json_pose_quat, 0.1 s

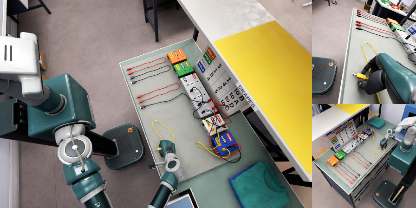R 340 -232 846, -26 11 -96, 37 93 0, 7, tips 16 31 123, 15 63 124, 6 44 72, -10 41 64, -22 39 58. Base. Camera 330 -315 1723, 9 37 -92, 93 -36 -5
{"arm": {"position": [0.340, -0.232, 0.846], "rotation": [0.141, -0.188, -0.972, -0.027], "gripper": 0.007, "thumb": [0.016, 0.031, 0.123], "index": [0.015, 0.063, 0.124], "middle": [0.006, 0.044, 0.072], "ring": [-0.010, 0.041, 0.064], "little": [-0.022, 0.039, 0.058]}, "base": [0.000, 0.000, 0.000]}

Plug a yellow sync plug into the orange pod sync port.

{"arm": {"position": [0.343, -0.232, 0.845], "rotation": [0.222, -0.165, -0.960, -0.033], "gripper": 0.011, "thumb": [0.015, 0.029, 0.124], "index": [0.015, 0.065, 0.125], "little": [-0.021, 0.039, 0.058]}}
